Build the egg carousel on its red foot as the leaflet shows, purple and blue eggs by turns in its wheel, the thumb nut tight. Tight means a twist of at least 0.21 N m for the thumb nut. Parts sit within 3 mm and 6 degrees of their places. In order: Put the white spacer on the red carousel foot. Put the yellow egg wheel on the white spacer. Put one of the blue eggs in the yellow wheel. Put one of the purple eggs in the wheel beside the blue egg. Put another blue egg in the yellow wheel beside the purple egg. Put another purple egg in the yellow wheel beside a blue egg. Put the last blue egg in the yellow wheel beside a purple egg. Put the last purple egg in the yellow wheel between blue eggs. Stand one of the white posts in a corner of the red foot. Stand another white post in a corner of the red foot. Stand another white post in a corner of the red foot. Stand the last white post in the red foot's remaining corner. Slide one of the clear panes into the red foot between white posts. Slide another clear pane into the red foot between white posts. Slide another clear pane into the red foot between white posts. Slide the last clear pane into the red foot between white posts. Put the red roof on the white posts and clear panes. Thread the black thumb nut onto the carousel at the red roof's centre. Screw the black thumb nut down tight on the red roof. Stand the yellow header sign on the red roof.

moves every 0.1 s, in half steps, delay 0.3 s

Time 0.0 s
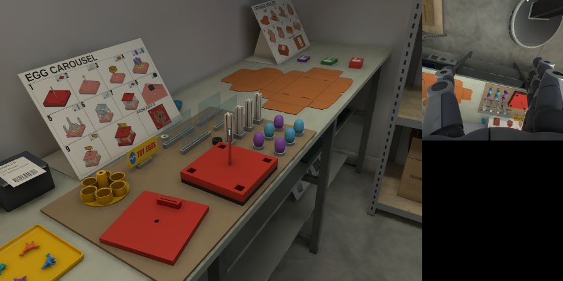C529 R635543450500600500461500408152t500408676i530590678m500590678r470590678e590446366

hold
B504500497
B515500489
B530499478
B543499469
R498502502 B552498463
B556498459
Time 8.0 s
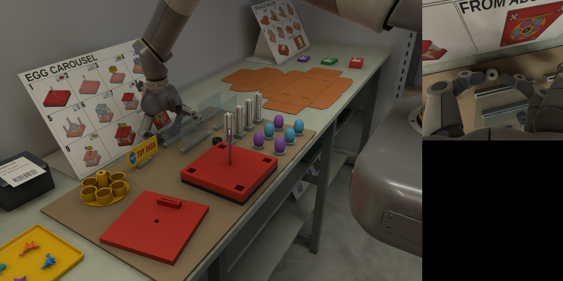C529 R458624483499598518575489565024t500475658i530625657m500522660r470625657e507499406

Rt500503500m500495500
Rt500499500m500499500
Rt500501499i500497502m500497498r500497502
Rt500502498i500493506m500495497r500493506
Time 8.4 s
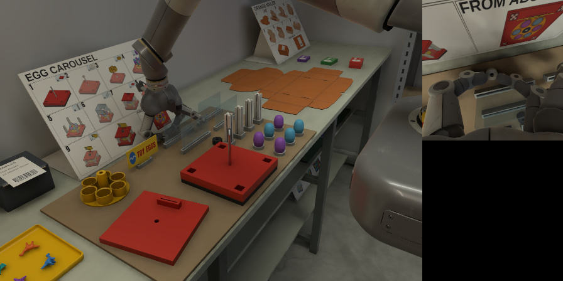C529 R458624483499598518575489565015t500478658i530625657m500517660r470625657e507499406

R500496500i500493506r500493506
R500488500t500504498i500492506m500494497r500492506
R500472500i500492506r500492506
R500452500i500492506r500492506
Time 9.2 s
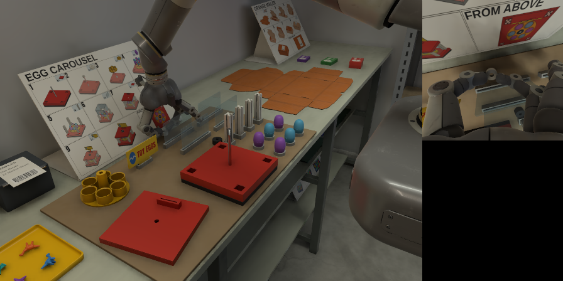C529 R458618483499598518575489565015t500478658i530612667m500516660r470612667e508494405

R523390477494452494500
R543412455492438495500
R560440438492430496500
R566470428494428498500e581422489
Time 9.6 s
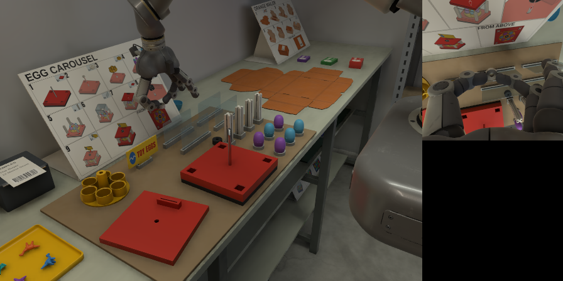C529 R459594482498598517568489572015t500478658i530603672m500516660r470603672e513479401

R568492426494428498500
R568506428494428498500
R566514428496428500500
R568520428496428502500
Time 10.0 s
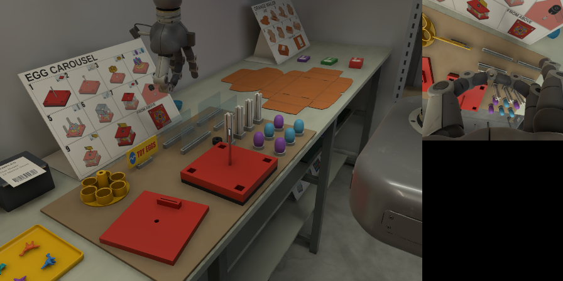C529 R470580469493599511523491597015t500478658i530600674m500516660r470600674e529460397

R570520426496428502500
R569522424498430504500
R568522426498436506500
R564520432498446504500
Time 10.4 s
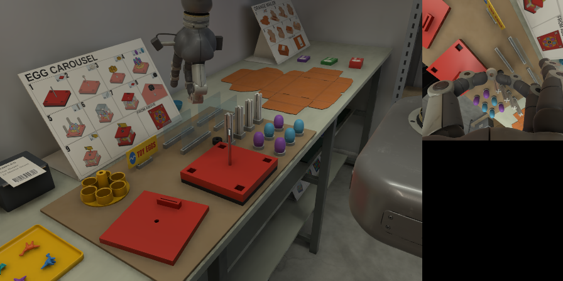C529 R485582453488599504469492595015t500478658i530600674m500516660r470600674e545450395

R551516447500458504500
R534512462500472504500
R521506477498486500500
hold
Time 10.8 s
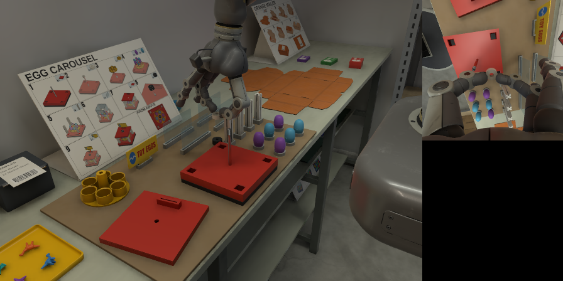C529 R500587437484599498428490569015t500478658i530600674m500516660r470600674e558445393

R500502498498500500500
R500502500
hold
R500504502500500498500
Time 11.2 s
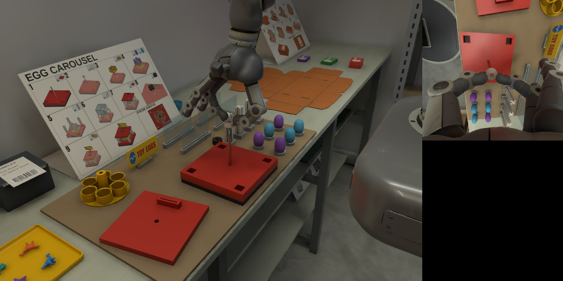C529 R505588431483598496419489558015t500478658i530600674m500516660r470600674e562443392

R500514502500500496500
R500528500
R498540500
R500554500
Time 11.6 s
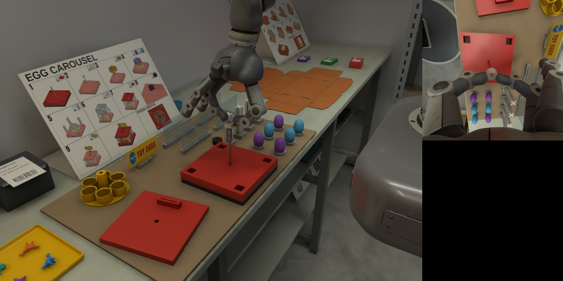C529 R505589431483598496419489558015t500478658i530600674m500516660r470600674e562444393

R500566500
R500572500
R500572500
R500560500
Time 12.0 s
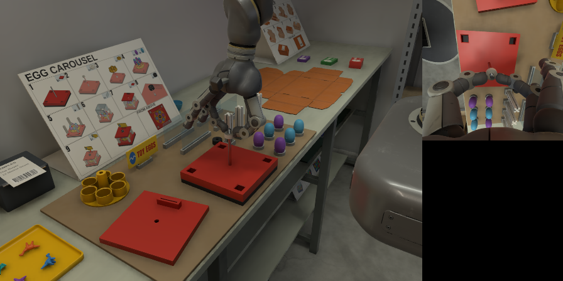C529 R505598432485599495419490558015t500478658i530600674m500516660r470600674e558448399

R502542500
R502524500
hold
hold
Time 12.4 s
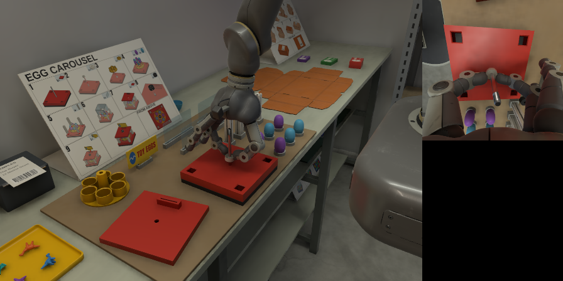C529 R505613432485599495419490558015t500478658i530600674m500516660r470600674e552457408

Rt500502500m500495498
Rt500501500m500498499
Rt500499500m500501500
Rt500498500m500502500
Rt500496500m500504500
Rt500495500m500505500
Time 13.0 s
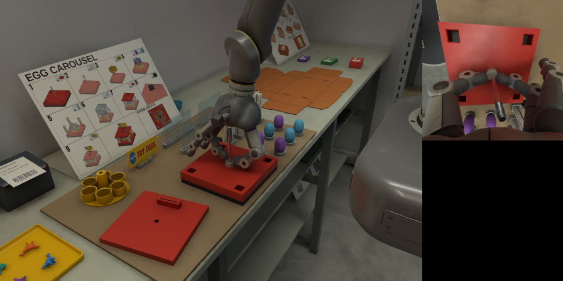C529 R505616432484599495419490558015t500478658i530600674m500516660r470600674e551459410

Ri500512493m500507500r500512493
Ri500516490r500516490
Ri500516489r500516489
Ri500513490r500513490
R500498500i500509493r500509493
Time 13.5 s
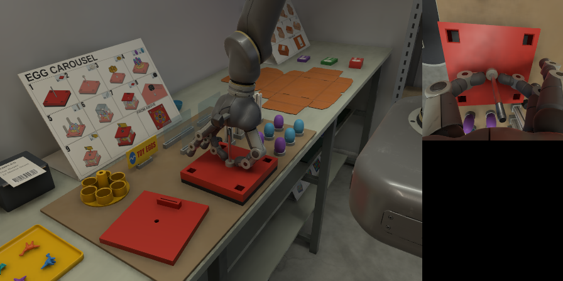C529 R505616432484599495419490558025t500474658i530603673m500522660r470603673e551459410

R500482500i500506495r500506495
R500468500
R500464500
R500472498i500501499r500501499
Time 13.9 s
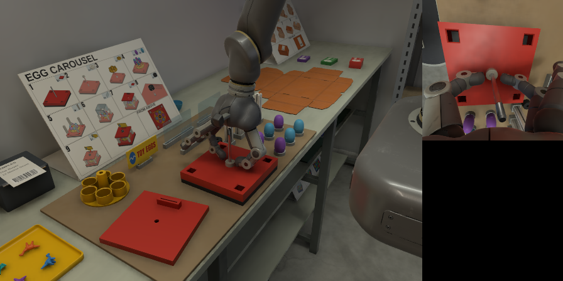C529 R505616432484599495419490558029t500473657i530621660m500525660r470621660e551459410

R500486500
R500496500
hold
hold
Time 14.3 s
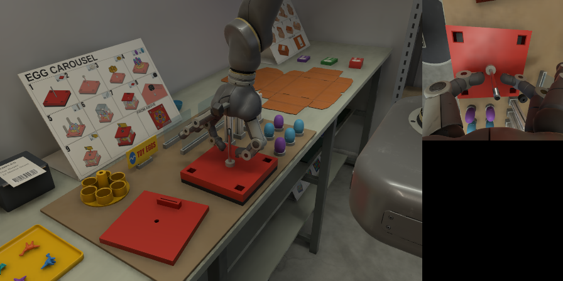C529 R505609431484599496419490558029t500473658i530624657m500525660r470624657e554454405

Rt500500501
Rt500493508m500508507
Rt500473519m500528517
Rt500453519m500550518
Rt500445510m500554509
Rt500463502
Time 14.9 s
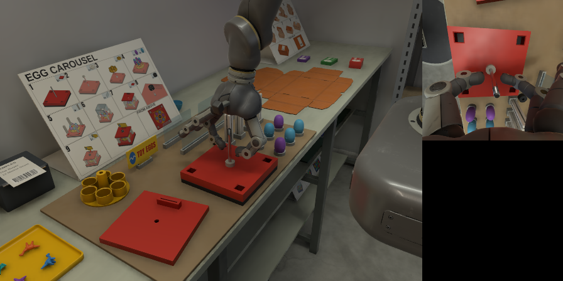C529 R505608431484599495419490558032t500471660i530624657m500527662r470624657e554454405

Rm500517497
Rt500491497
hold
R500496500t500500498m500496500
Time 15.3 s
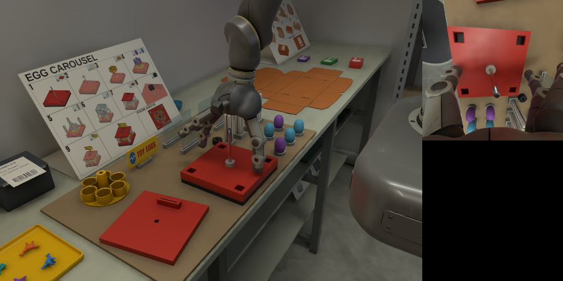C529 R505608431484599495419490558146t500416679i530624657m500585680r470624657e554454405

R500474500t500510499m500488500
R500450500t500511499m500488500
R500434500t500510499m500489499
R500430500t500508500m500489500
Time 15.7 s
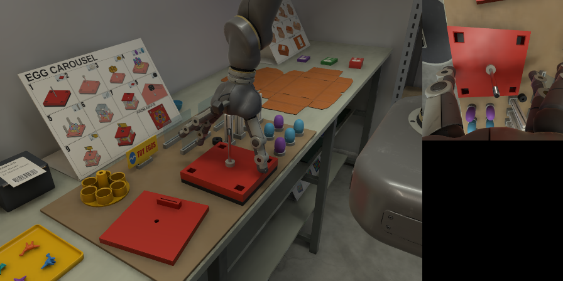C529 R505608432484599495419490558152t500409676i530624657m500589678r470624657e554454405

R498428500500496498500t500507500m500488500
R494428498500492498500t500507500m500488500
R480434495502486498500t500507500m500488500
R462444494502480498500t500507500m500488500
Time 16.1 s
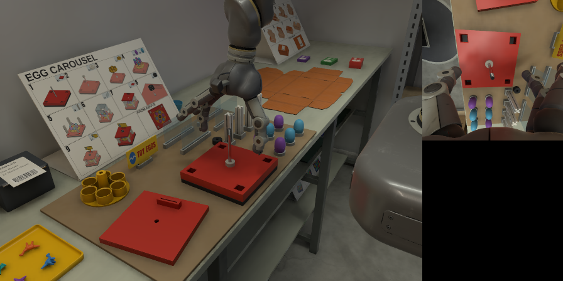C529 R505595432484599496419490558127t500422676i530624657m500573678r470624657e559446396

R443466491502478498500t500508500m500488500
R433488488502478498500t500509500m500488500
R429506486504476498500t500509500m500488500
R429514488504474498500t500510500m500488500
